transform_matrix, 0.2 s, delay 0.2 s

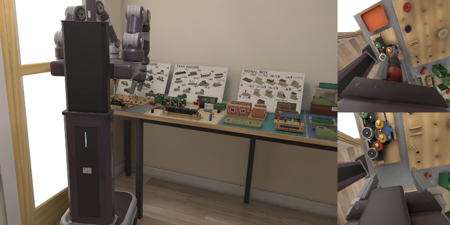R 367 -145 113, 9 29 -95, 96 -30 0, 94. L 420 14 197, -2 0 -100, 65 -76 -1, 30. Base. Camera -1618 -545 507, 96 8 -26, 9 -100 3
right matrix: 0.283 0.955 0.085 0.367 0.910 -0.295 0.289 -0.145 0.302 -0.004 -0.953 0.113; gripper: 0.094
left matrix: 0.759 0.651 -0.015 0.420 0.652 -0.759 0.004 0.014 -0.009 -0.013 -1.000 0.197; gripper: 0.030
base: 0.000 0.000 0.000

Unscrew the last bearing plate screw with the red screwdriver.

right matrix: 0.283 0.955 0.085 0.367 0.910 -0.296 0.290 -0.145 0.302 -0.005 -0.953 0.113
left matrix: -0.113 0.994 -0.006 0.423 0.994 0.113 0.004 0.015 0.004 -0.005 -1.000 0.194; gripper: 0.021
